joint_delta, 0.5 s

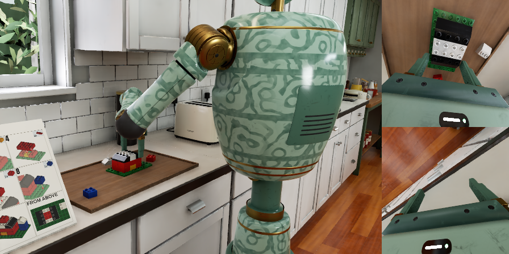R joints 39 -18 49 90 95 128 87, 436 -366 985, 0 0 -100, 0 100 0, 110. L joints 24 36 -26 96 86 -125 5, 423 312 978, 0 0 -100, 89 45 0, 75. Torso joints 503. Base. Camera -778 763 1374, 84 -50 -22, -50 -86 4

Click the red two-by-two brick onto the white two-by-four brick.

L513513495519536473535500 B500500500
